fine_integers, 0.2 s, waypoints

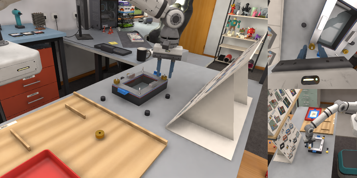R 639 438 70, 0 0 -100, -94 -33 0, 38. Base. Camera 881 -238 369, -44 77 -47, 85 52 6
63867,43755,6966,25585,-18188,2,3839,0,0,0

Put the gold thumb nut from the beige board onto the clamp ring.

63758,40721,8911,27800,-14579,6,3839,6,0,-1
